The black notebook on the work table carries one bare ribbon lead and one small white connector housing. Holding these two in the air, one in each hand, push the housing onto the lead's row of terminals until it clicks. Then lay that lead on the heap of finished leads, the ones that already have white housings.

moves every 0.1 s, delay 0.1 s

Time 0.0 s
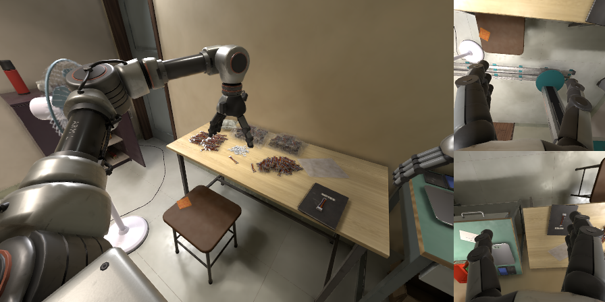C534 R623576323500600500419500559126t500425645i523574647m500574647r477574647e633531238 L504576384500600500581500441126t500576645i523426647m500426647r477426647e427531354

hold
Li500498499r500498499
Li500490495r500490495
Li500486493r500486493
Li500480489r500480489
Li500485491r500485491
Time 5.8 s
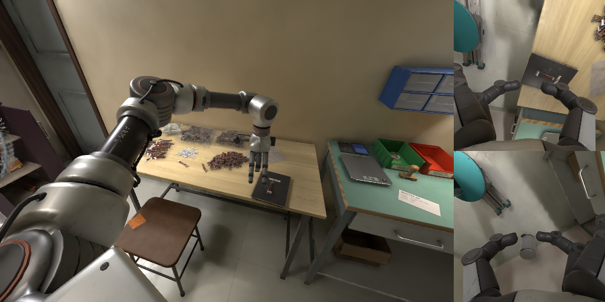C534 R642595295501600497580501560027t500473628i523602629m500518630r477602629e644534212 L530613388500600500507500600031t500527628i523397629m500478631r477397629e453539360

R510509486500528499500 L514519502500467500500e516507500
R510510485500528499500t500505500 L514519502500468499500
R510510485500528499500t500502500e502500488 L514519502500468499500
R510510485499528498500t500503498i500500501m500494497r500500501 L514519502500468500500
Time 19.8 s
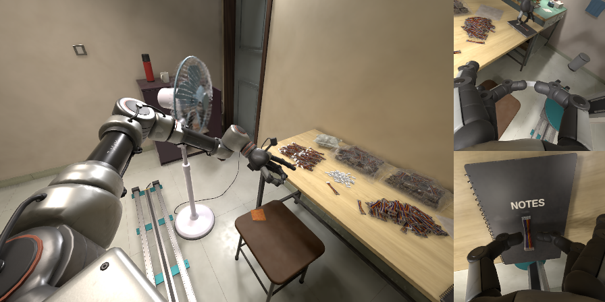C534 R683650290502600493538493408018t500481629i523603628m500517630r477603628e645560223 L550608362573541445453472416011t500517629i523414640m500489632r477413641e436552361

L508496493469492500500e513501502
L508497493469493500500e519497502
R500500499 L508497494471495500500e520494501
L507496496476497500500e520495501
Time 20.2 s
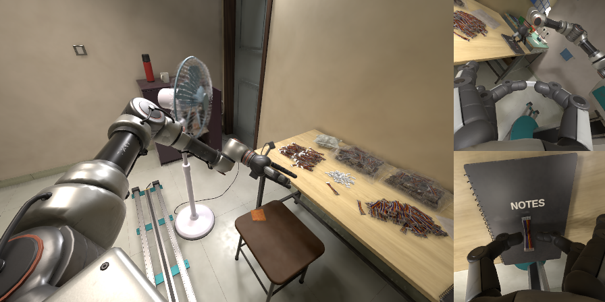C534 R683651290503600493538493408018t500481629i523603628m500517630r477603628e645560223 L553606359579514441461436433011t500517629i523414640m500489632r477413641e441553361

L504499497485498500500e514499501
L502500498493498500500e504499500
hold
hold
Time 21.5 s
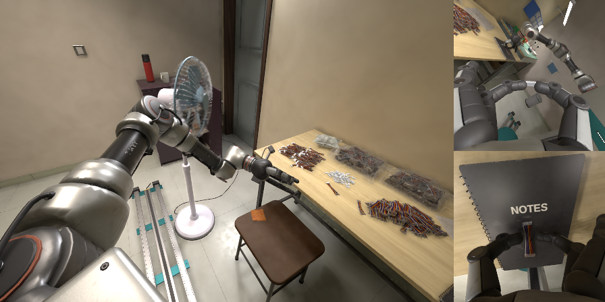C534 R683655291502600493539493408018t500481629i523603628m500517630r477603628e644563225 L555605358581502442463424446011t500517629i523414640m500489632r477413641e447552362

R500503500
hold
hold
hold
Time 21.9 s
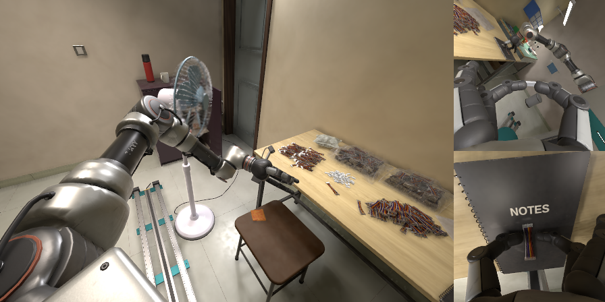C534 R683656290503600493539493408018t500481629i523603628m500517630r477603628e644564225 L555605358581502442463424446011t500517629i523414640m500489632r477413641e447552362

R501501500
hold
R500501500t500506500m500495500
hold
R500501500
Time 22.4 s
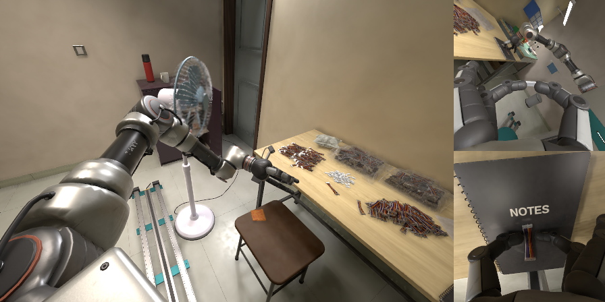C534 R683657291503600494539493408014t500483628i523603628m500515630r477603628e644564225 L555605358581502442463424446011t500517629i523414640m500489632r477413641e447552362

Rt500504500m500495500
Rm500495500
Rt500498500m500499500
R500501500t500500499i500498502m500497497r500498502
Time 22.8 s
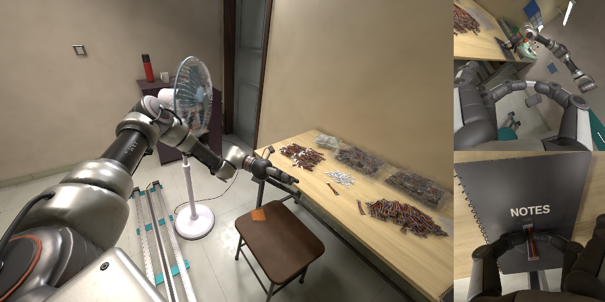C534 R683657291503600494539493408006t500487629i523603628m500511631r477603628e644564225 L555605358581502442463424446011t500517629i523414640m500489632r477413641e447552362

R500502500i500496504m500496497r500496504
Rt500502499i500494505r500494505
R500502500t500502500i500494505m500496498r500494505
Ri500494505r500494505
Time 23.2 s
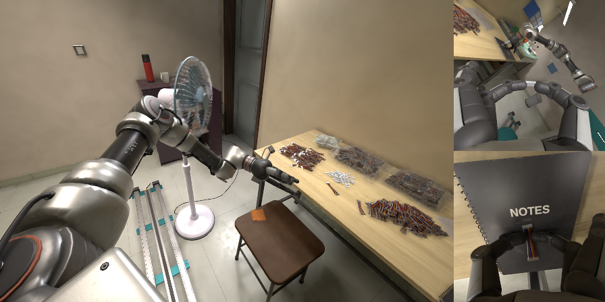C534 R683657291503600494539493408007t500486628i523599633m500511630r477599633e644564225 L555605358581502442463424446011t500517629i523414640m500489632r477413641e447552362

Ri500494505r500494505
Ri500493505r500493505
Ri500497502r500497502
hold
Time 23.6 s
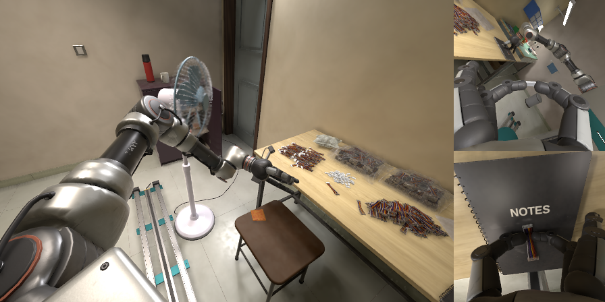C534 R683657291503600494539493408007t500487628i523591638m500511631r477591638e644564225 L555605358581502442463424446011t500517629i523414640m500489632r477413641e447552362

Ri500499501m500495498r500499501
R500501500
hold
R500502500i500502498r500502498
hold
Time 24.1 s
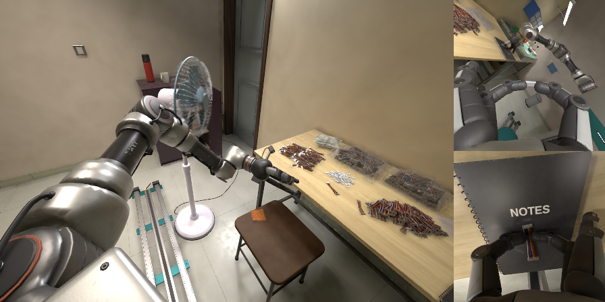C534 R683657291503600494539493408007t500487628i523590639m500511631r477590639e644564225 L555605358581502442463424446011t500517629i523414640m500489632r477413641e447552362

hold
Ri500498501r500498501
Ri500495503r500495503
hold
hold
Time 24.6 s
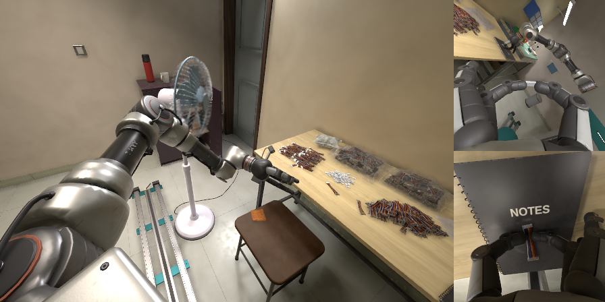C534 R683657291503600494539493408007t500487628i523590639m500511631r477590639e644564225 L555605358581502442463424446011t500517629i523414640m500489632r477413641e447552362

R500499500
R500496500
R501493500
R500490500
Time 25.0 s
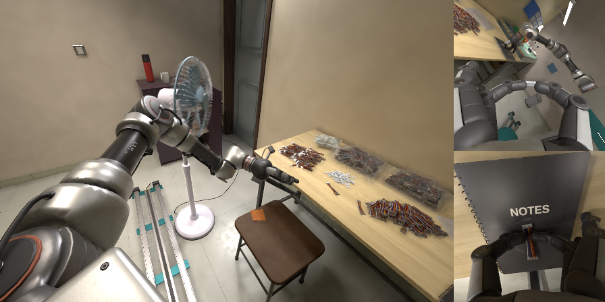C534 R683656291503600494539493408006t500486629i523588640m500511631r477588640e644564225 L555605358581502442463424446011t500517629i523414640m500489632r477413641e447552362

R500488500
R500489500
R500491500
R500493500
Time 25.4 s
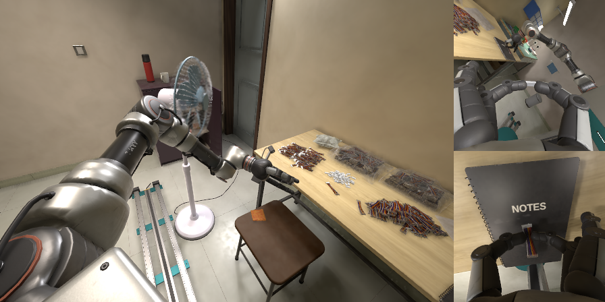C534 R683651291503600494539493408006t500486629i523588640m500510631r477588640e645562224 L555605358581502442463424446011t500517629i523414640m500489632r477413641e447552362

hold
hold
hold
R498495499 L501500500
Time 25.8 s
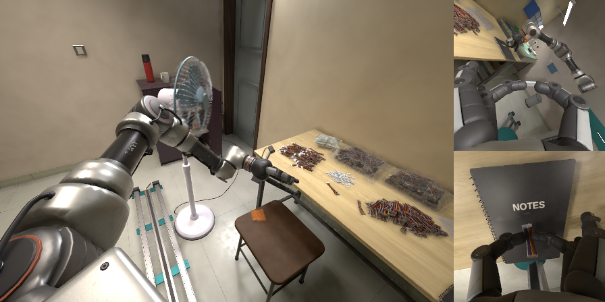C534 R683650291503600494539493408006t500486629i523588640m500510631r477588640e645561223 L555605358581502442463424446011t500517629i523414640m500489632r477413641e447552362

R496488498 L502500499
R491481497501499501500 L503499497
R485475498502498503500 L504499496
R479474501505495506500e504482483 L506499495499499501500
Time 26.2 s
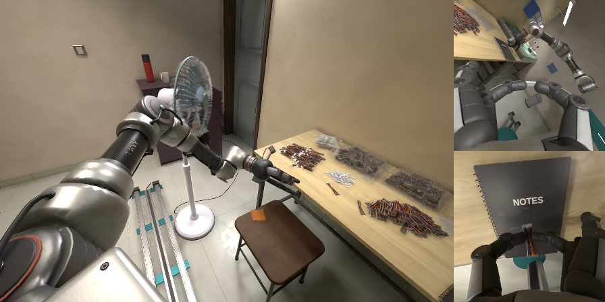C534 R681645290502600494539494408006t500486629i523588640m500510631r477588640e646558220 L556605357581502442463424446011t500517629i523414640m500489632r477413641e447552362

R472475506507492509500e503485483 L507500495
R466480511510489512500 L506500495
R463485515513486515500 L506500495500500501500
R462489516515485516500 L507500494499500502500
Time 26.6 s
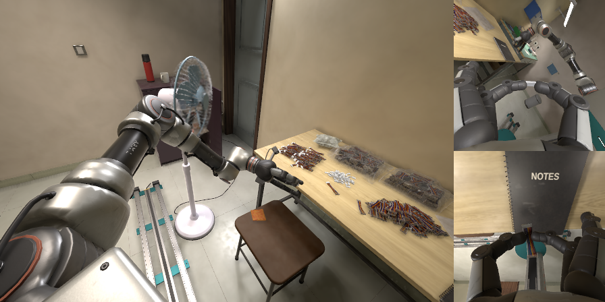C534 R669634292491599504549508413006t500486629i523588640m500510631r477588640e648552212 L558605355582502442464423446011t500517629i523414640m500489632r477413641e449551362

R461489517516486515500 L508499494
R461489517517486514500e502506490 L507499494500499501500
R461489518518486514500 L506500495500499501500
R460489518519487514500 L506499495499499501500
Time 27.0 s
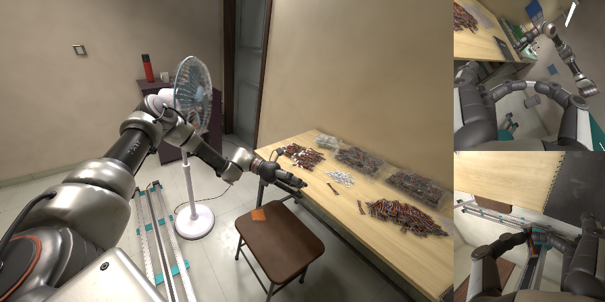C534 R652629300467592522562538431006t500486629i523587640m500510631r477587640e649554207 L561605353582504443466422447011t500517629i523414640m500489632r477413641e450551362

R461490517519487513500 L507500495
R461490517520488512500 L507500495
R461490518522489511500 L507500495500499501500
R460490518523490511500 L507499494499499501500
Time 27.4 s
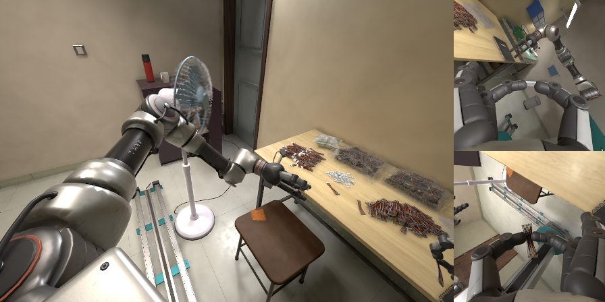C534 R634624308446575537563566458006t500486629i523587640m500510631r477587640e649561204 L564605351582504443467421447011t500517629i523414640m500489632r477413641e451551362

R460490518523491510500e499519498 L507499494499500501500
R460491518523492510500 L507500495
R460491518523493510500 L507500495500499501500
R460491518524494509500 L506500494499499501500
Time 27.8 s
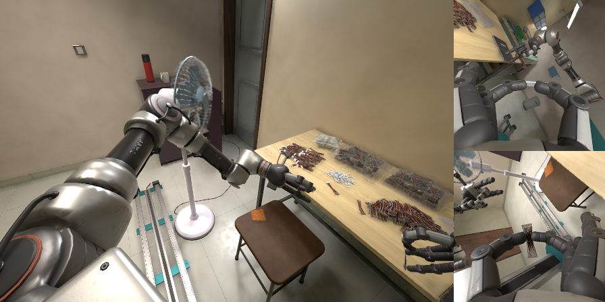C534 R616618316430552549556583493006t500486629i523587640m500510631r477587640e649569204 L568604348582505444469421448011t500517629i523414640m500489632r477413641e453551362

R459490518525496509500 L506499494499499501500
R459491518525497509500e487548505 L507499495e507496499
R461492518524498508500e482554507 L508499495500500501500e508496499
R464493518520499506500e479551510 L510500493
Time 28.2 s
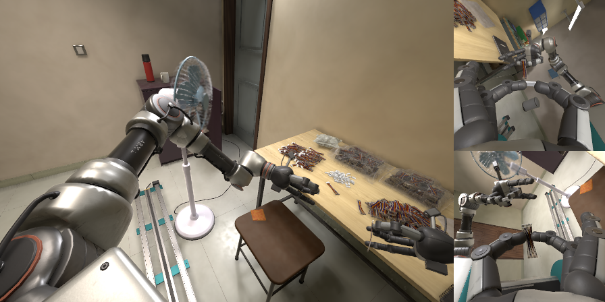C534 R598613324421523557544585527006t500486629i523587640m500510631r477587640e646585206 L571604346583505445471420448011t500517629i523414640m500489632r477413641e455550362

R467494517516499505500e480541513 L512501491500500501500
R473497515511500504500 L513501490
R479499513506500503500 L515501490
R487499509 L515501490
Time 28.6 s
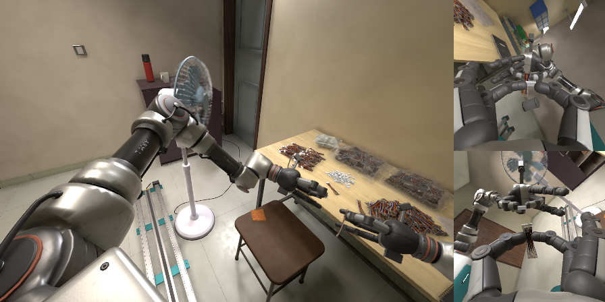C534 R584610331419503559538579548006t500486629i523587640m500510631r477587640e638602211 L576604342583506445472419448011t500517629i523414640m500489632r477413641e459550361

R492500505 L513501491500499500500
L510500493
L507500495
L505501497
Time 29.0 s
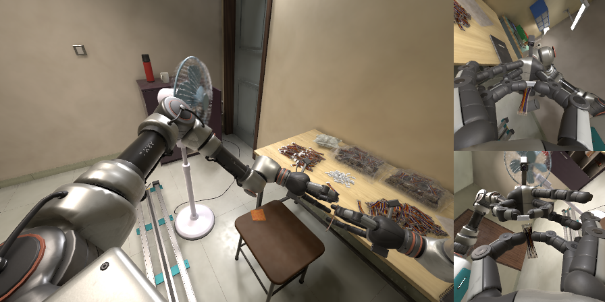C534 R579610333419500559536579550006t500486629i523587640m500510631r477587640e636604214 L581605338583506445472419448011t500517629i523414640m500489632r477413641e463552361

hold
L501500500
R500500500501500500500
hold
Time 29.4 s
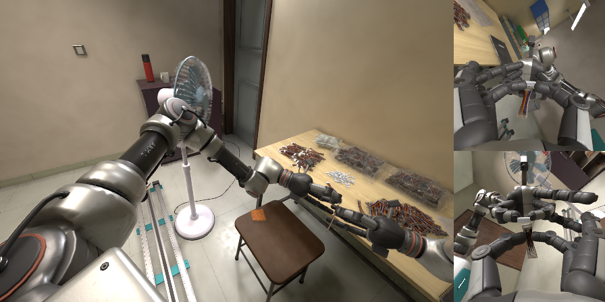C534 R579610333419500559536579550006t500486629i523587640m500510631r477587640e636604214 L583605338583506445472419448011t500517629i523414640m500489632r477413641e464553361

hold
hold
hold
L499501500501499499500
L498501500502499499500
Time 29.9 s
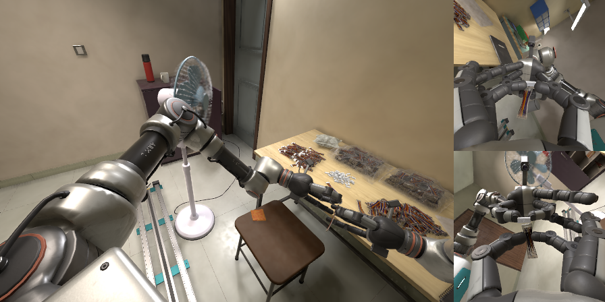C534 R579610333419500559536578550006t500486629i523587640m500510631r477587640e636604214 L583605338584506445472419448011t500517629i523414640m500489632r477413641e464553361

L498501500502499499500
hold
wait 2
L500501501
L500502501
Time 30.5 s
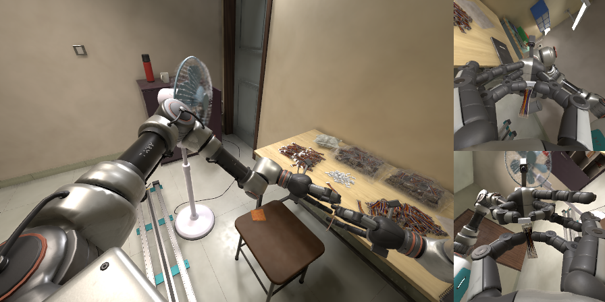C534 R579610333419500559536578550006t500486629i523587640m500510631r477587640e636604214 L582605338584506447472421446011t500517629i523414640m500489632r477413641e462553361

L501502500500500501500
L501501500
hold
hold
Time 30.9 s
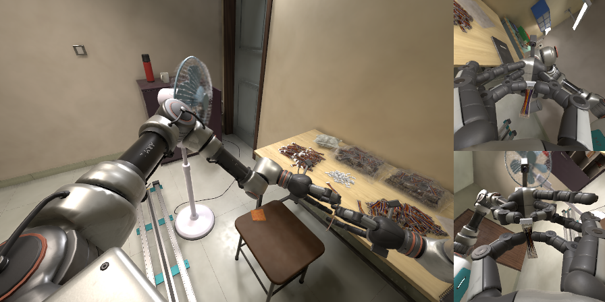C534 R579610333419500559536578550006t500486629i523587640m500510631r477587640e636604214 L582606338584507447472421446011t500517629i523414640m500489632r477413641e463553361

hold
hold
L500501501501500500500
hold
L499500500
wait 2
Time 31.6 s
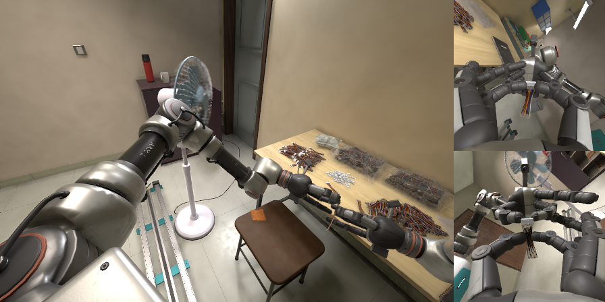C534 R579610333419500559536578550006t500486629i523587640m500510631r477587640e636604214 L582606338584508447472421445011t500517629i523414640m500489632r477413641e463553361

hold
L500501499
hold
L499500499
hold
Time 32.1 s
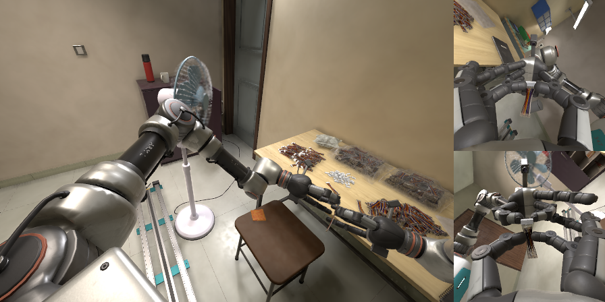C534 R579610333419500559536578550006t500486629i523587640m500510631r477587640e636604214 L582606338584508447472421445011t500517629i523414640m500489631r477413641e463554361

hold
hold
Rt500503498i500499501m500497498r500499501
R500500501
hold
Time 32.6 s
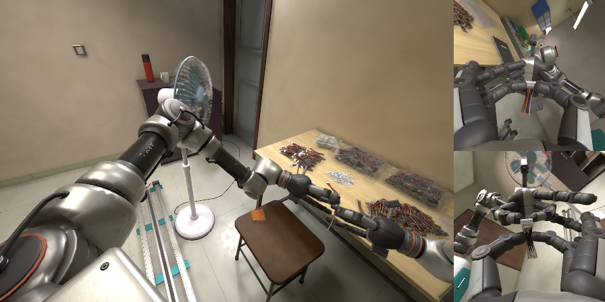C534 R579610333419500559536578550006t500486629i523587641m500510631r477587640e636604214 L582606338584508447472421445011t500517629i523414640m500489631r477413641e462553361

R500500500
hold
hold
L500500500501498500500
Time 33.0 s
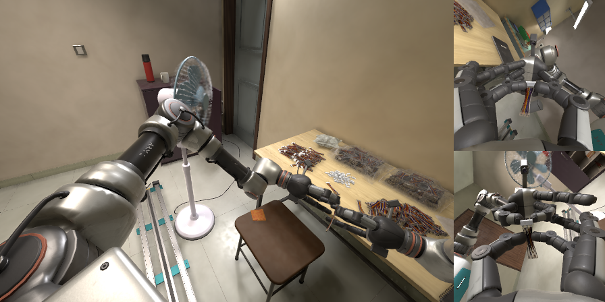C534 R579610333419500559536578550007t500486629i523587641m500511631r477587641e636604214 L582606338584508447472421445010t500517629i523414640m500489631r477413641e462554361

L500500500502496501500
L499500499503498500500
L499500500504500498500
L500501500504500498500
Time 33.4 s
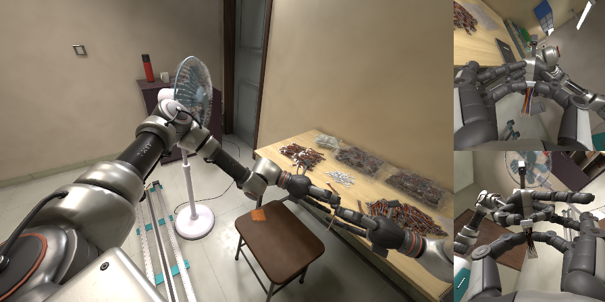C534 R579610333419500559536578551007t500486629i523587641m500511631r477587641e636604214 L582606337586509449474423442010t500517629i523414640m500489631r477413641e460554362

L500501500504500498500
L500500499504500497500e500499500
L500500499504501498500
hold
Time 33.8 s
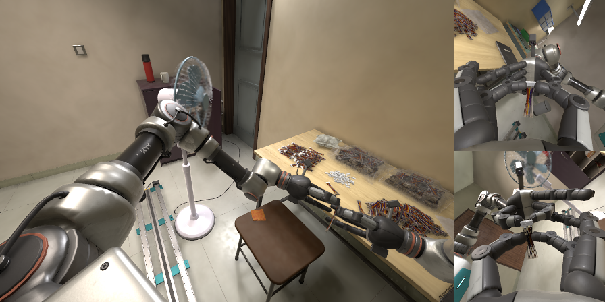C534 R579610333419500559536578550007t500486629i523587641m500511631r477587641e636604214 L582607337586509450471428437010t500517630i523414640m500489631r477413641e460555362

hold
L499500500
L499500500
hold
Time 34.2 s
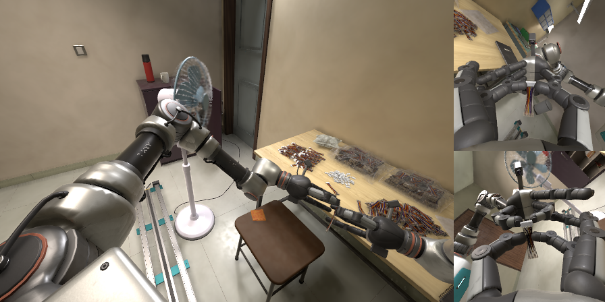C534 R579610333419500559536578550007t500486629i523587641m500511631r477587641e636604214 L582607337586510449471429436010t500517630i523414640m500489631r477413641e460554362

hold
L500501500
L499501499
L499501499
Lt500498499m500505497
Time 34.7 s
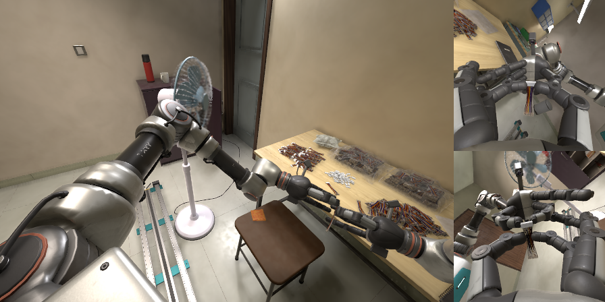C534 R579610333419500559536578550007t500486629i523587641m500511631r477587641e636604214 L581607337586510449470429436010t500517630i523414640m500489631r477413641e460554362

Lt500499500m500502499
Lt500501500m500499500
Lt500502500m500498500
Lt500503500m500497500
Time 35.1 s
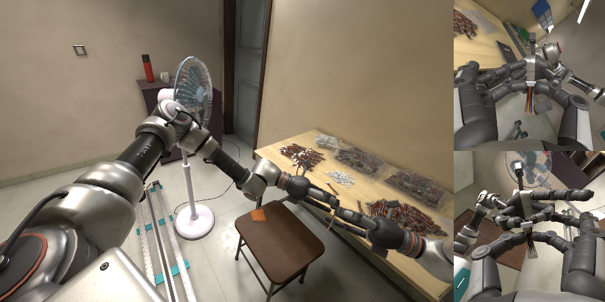C534 R579610333419500559536578550007t500486629i523587641m500511631r477587641e636604214 L581607337586510449471429436011t500517630i523414640m500489631r477413641e460554362

Lt500504500m500497500
Lt500505500m500496500
L500500500500500499500t500506500
hold
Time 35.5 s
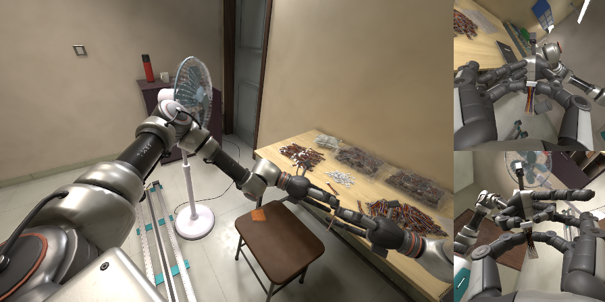C534 R579610333419500559536578551007t500486629i523587641m500511631r477587641e636604214 L581607337586510449470429436017t500519629i523414640m500485631r477413641e460554362

Lt500505501
Lt500505501
hold
Lt500504502
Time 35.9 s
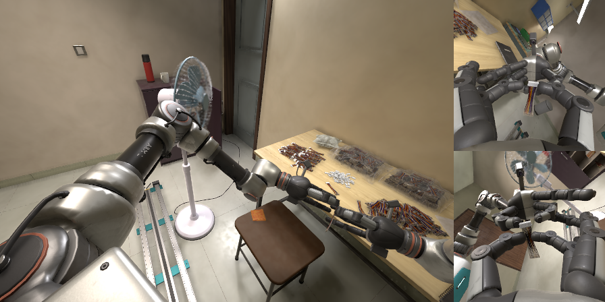C534 R579610333419500559536578551007t500486629i523587641m500510630r477587641e636604214 L582607337586509449470429436021t500522628i523414640m500483631r477413641e460555362

hold
L498499500
L493498503t500503502
L487498507t500503502
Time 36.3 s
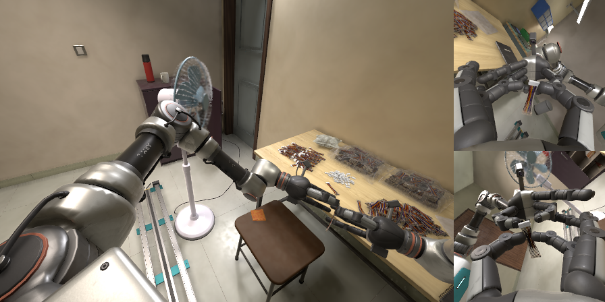C534 R579610333419500559537578551007t500486629i523587641m500510630r477587641e636604214 L581607337586509449470429436023t500524630i523414640m500483631r477413641e460555362

L482498510t500498500i500493496m500499500r500493496
L480497512t500495499i500489493r500489492
L483498510i500487492m500499499r500489492
L487499508t500496499r500492493
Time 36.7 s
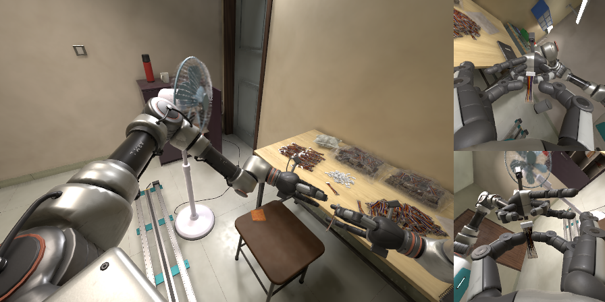C534 R579610333419500559536578550007t500486629i523587641m500511630r477587641e636604214 L573606342586509450470429436022t500523630i523406636m500483631r477405636e454553362

L493500504i500494495r500492493
Li500497497r500494495
Lr500495495
hold
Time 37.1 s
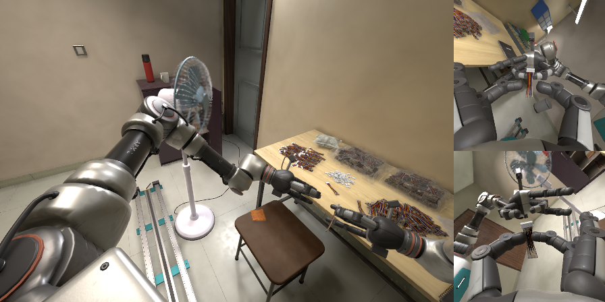C534 R579610333419500559536578550007t500486629i523587641m500511630r477587641e636604214 L571606343586509449470429436020t500520629i523399630m500482630r477401632e451552362

Lr500497497
Lt500506506i500503503m500494506r500501500
Lt500521515i500512509m500476515r500506504
Lt500543517i500522514m500457517r500514509
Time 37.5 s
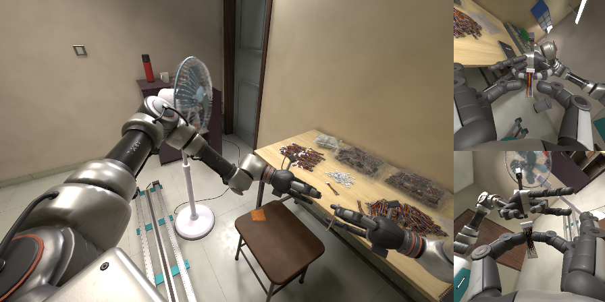C534 R579610333419500559536578550007t500486629i523587641m500511630r477587641e636604214 L571606343586509449470429436025t500522632i523399631m500479634r477403634e451552362

Lt500548510i500524514m500452509r500519510
Lt500534503i500517509
Lt500520498r500508503
Lt500510498m500494499r500503501
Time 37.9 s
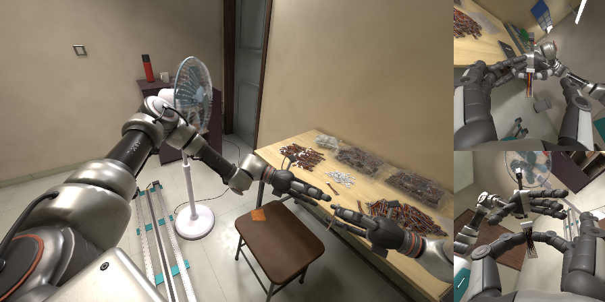C534 R579610333419500559536578550007t500486629i523587641m500511630r477587641e636604214 L571606343586509449470429436120t500568647i523423646m500430647r477424646e451552362

Lt500506498
Lt500499499i500504500m500503500r500504500
R500500500499501499500 L500500499500499501500t500492499i500509500m500510500r500509500
R500500500498502498500 L500500499501498501500t500489500i500512500m500512500r500512500
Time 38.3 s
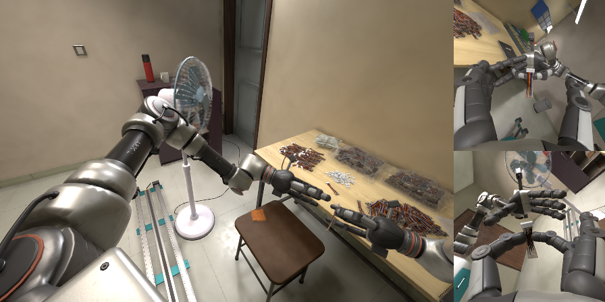C534 R579610333419500559537578550007t500486629i523587641m500511630r477587641e636604214 L571606343586509450470429436126t500573645i523428647m500429647r477428647e451552362

R500499500498503497500 L499499498501497502500t500490500i500512500m500511500r500511500
R499499500498504496500 L499499497502497503500t500492500i500511500m500511500r500510500
R500499499496505495500 L499499496502496503500t500493500i500511500m500511500r500510500
R500500499495505494500 L498499496502495504500t500494500i500512500m500511500r500510500
